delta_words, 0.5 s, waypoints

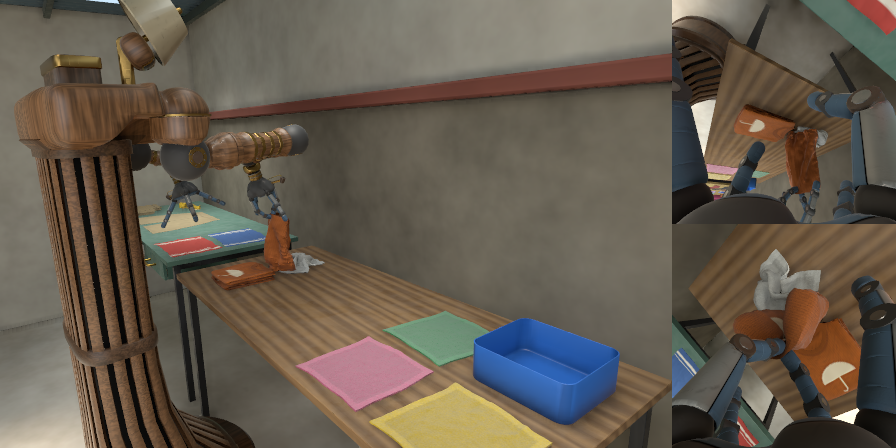R -308 387 1963, 25 95 19, -72 31 -62, 0, tips 0 -11 177, 116 0 177, 0 7 174, -116 0 177. L -686 410 2083, 34 93 -15, -30 26 92, 90, tips 0 55 179, 146 0 157, 0 -55 179, -146 0 158. Base. Camera 649, -1 22 98, 100 4 0

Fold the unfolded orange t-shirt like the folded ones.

R left 19 near 13 tipaway 1 tipright 1t500517489i500500500m500480486r500500500 L right 0t500500500i500500500m500500500r500500500
